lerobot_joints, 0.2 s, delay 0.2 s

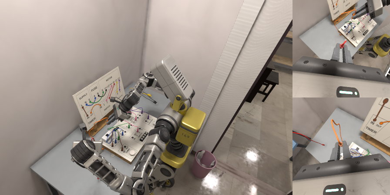R joints 101 -15 -80 89 65 -76 61, 363 254 1146, 45 48 -75, 73 -68 0, 11. L joints -51 80 101 89 124 -115 -45, 280 478 1244, 38 -55 -74, -83 -56 0, 11. Torso joints 451. Base. Camera -110 828 1960, 31 -71 -63, -86 -49 12
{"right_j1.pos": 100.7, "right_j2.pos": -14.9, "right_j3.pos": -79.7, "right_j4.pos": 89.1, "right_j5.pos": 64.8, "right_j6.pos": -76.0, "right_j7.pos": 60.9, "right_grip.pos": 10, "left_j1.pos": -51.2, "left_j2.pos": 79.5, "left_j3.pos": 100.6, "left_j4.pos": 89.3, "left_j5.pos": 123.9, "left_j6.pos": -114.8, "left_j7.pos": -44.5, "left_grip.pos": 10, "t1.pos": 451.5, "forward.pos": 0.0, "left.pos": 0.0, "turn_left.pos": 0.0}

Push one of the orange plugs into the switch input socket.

{"right_j1.pos": 96.8, "right_j2.pos": -10.4, "right_j3.pos": -87.1, "right_j4.pos": 109.4, "right_j5.pos": 56.4, "right_j6.pos": -88.3, "right_j7.pos": 89.2, "right_grip.pos": 0, "left_j1.pos": -51.3, "left_j2.pos": 71.6, "left_j3.pos": 93.2, "left_j4.pos": 94.4, "left_j5.pos": 124.6, "left_j6.pos": -113.4, "left_j7.pos": -54.9, "left_grip.pos": 0, "t1.pos": 451.6, "forward.pos": -0.2, "left.pos": 0.0, "turn_left.pos": 0.0}
